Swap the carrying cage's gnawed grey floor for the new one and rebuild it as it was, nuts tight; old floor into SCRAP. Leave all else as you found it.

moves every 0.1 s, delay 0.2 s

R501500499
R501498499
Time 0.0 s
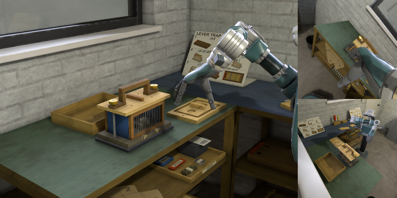C520 R532606525500600499407501537096t515488623i521606624m504606625r487607622l472604602e583565595

R501494499e500495500
R501489499e500489500
R501484499e499484500
R501479499e499481500
R501474499e500478500
R501473499e501477500
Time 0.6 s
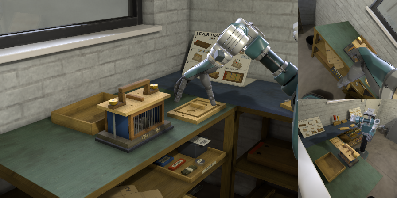C520 R533601525501600499407501537096t515488623i521606624m504606625r487607622l472604602e583559595

R501476499e500478500
R500477499e500478500
R500477500e500478500
R501479500e500479501
R501479499e499480501
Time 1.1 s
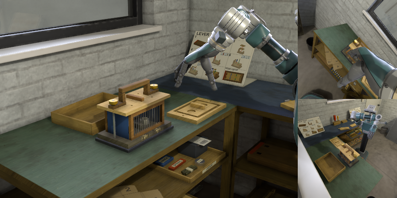C520 R532589525501600499407501536096t515488623i521606624m504606625r487607622l472604602e584550594

R501479499e499479500
R501478499e499478500
R501478499e500478500
R501478499e499479500
R501478499e499479500
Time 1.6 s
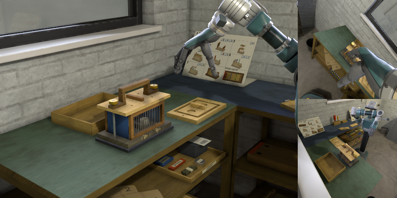C520 R532577525501600499407501537096t515488623i521606624m504606625r487607622l472604602e584536594

R501478499e499479500
R501479499e500479500
R501479499e500479500
R501479499e500479500
R501479499e499480501
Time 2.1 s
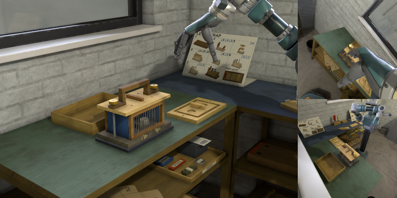C520 R532567525501600499407501537096t515488623i521606624m504606625r487607622l472604602e584527594

R501478499e499479501
R501478499e499478501
R501481499e499479501
R501486499e498483501
R501491499e499490501
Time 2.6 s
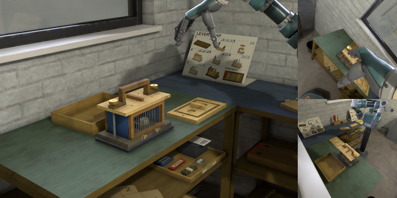C520 R532556525501600499407501536096t515488623i521606624m504606625r487607622l472604602e584516594

hold
hold
hold
hold
R502500497498500500500
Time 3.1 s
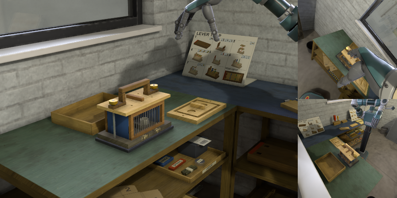C520 R532552525501600499407501537096t515488623i521606624m504606625r487607622l472604602e583511595

R502502494496500499500
R503505491492499497500e499503505
R504507488489499496500e499503507
R507507485486499496500e499505509
R509507482483500495500e498507510
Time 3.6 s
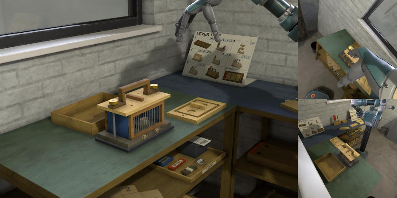C520 R533554521504599489407508535096t515488623i521606624m504606625r487607622l472604602e583512596

R510506479480500493500e498509512
R512505476477501491500e497510513
R514503474474502489500e497512515
R515498473472503487500e498512516
R517493472469504485500e498514518
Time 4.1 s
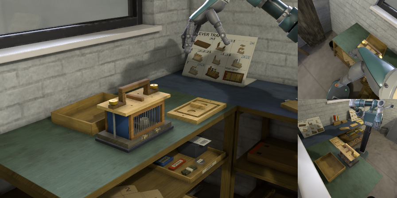C520 R538556511515590458409529530096t515488623i521606624m504606625r487607622l472604602e582515601

R518487472467506483500e498516519
R517481474465508480500e499518520
R515474478463509478500e500519521
R512468482461511475500e501520522
R507462488460512472500e501521523
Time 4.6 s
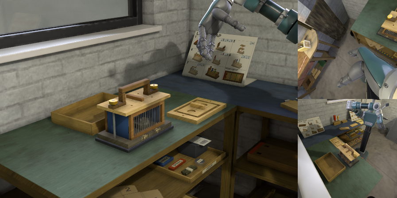C520 R548547495529539412429570508096t515488623i521606624m504606625r487607622l472604602e582524611

R501458496460513469500e502523523
R494456505459514467500e503524523
R486456515459515464500e504526523
R478458525458516462500e505526522
R471464534458516461500e507526522
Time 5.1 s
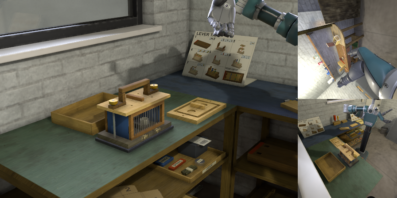C520 R545523495504460408472588461096t515488623i521606624m504606625r487607622l472604602e583534622

R466472543458516459500
R462481552458516458500
R461491559457517457500
R461502564457517457500e512521518
R465513567456517458500e514518518
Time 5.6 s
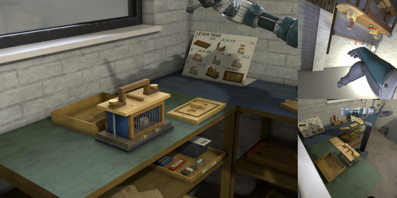C520 R525509521439430463505544410096t515488623i521606624m504606625r487607622l472604602e588546633

R470523568455517459500e515516517
R478532568455518459500e517513517
R485540566454519460500e518511517
R494547564454521462500e519506515
R503551560454522464500e520502513
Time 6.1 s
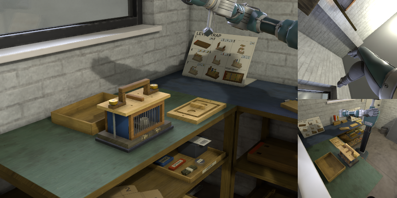C520 R509524559404490524480469407096t515488623i521606624m504606625r487607622l472604602e596553642

R512551555455524466500e521499513
R520549549457526469500e521496512
R526545542461527472500e519496510
R529541536466527476500e519495509
R532536531470527479500e519494508
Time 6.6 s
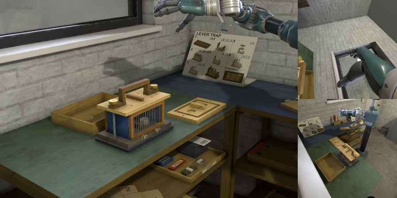C520 R515551585431562538428444460096t515488623i521606624m504606625r487607622l472604602e605553647

R534531527473527481500e518494507
R534526523476527483500e516495506
R533522519480525485500e515495505
R532517516484523487500e514495504
R530514513486521488500e513497504
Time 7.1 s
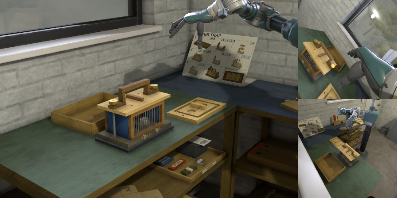C520 R535571601476595518408471528096t515488623i521606624m504606625r487607622l472604602e616551652

R527511510489519490500e510498503
R523509508491517491500e509498503
R520507506494514493500e508497502
R516505505495511494500
R512502503497508496500
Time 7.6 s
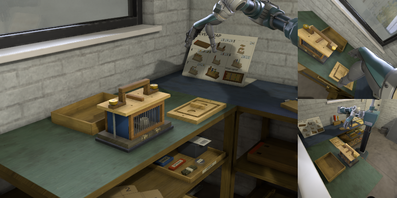C520 R548577606495600504419494558096t515488623i521606624m504606625r487607622l472604602e620549653

R508501501498504498500
hold
hold
R500500498500500500500
hold
